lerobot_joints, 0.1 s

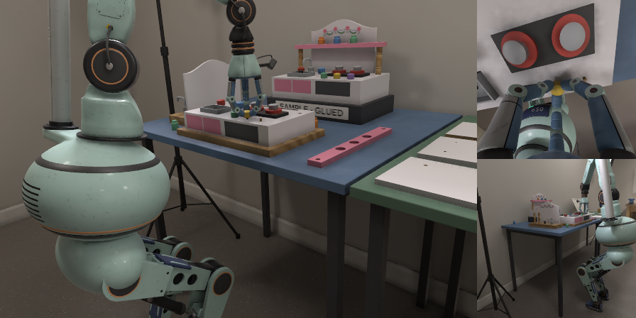R joints 33 -2 136 11 36 93, 242 -163 858, 1 0 -100, -70 -71 -1, 14, tips 0 -14 145, 13 8 146, -14 8 146. Torso joints 156. Base. Camera -453 -860 1060, 65 69 -32, 71 -70 -7
{"j1.pos": 33.1, "j2.pos": -1.6, "j3.pos": 136.2, "j4.pos": 11.1, "j5.pos": 36.2, "j6.pos": 92.9, "grip.pos": 10, "thumb_x.pos": 0.0, "thumb_y.pos": -13.6, "thumb_z.pos": 145.3, "index_x.pos": 13.5, "index_y.pos": 8.3, "index_z.pos": 145.9, "middle_x.pos": -13.8, "middle_y.pos": 8.4, "middle_z.pos": 145.5, "t1.pos": 155.8, "forward.pos": 0.0, "left.pos": 0.0, "turn_left.pos": 0.0}

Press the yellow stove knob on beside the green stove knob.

{"j1.pos": 33.0, "j2.pos": -1.0, "j3.pos": 136.5, "j4.pos": 11.3, "j5.pos": 35.3, "j6.pos": 92.7, "grip.pos": 15, "thumb_x.pos": 0.0, "thumb_y.pos": 12.1, "thumb_z.pos": 128.5, "index_x.pos": -19.6, "index_y.pos": -10.7, "index_z.pos": 118.9, "middle_x.pos": 17.9, "middle_y.pos": -11.1, "middle_z.pos": 119.6, "t1.pos": 155.8, "forward.pos": 0.0, "left.pos": 0.0, "turn_left.pos": 0.0}
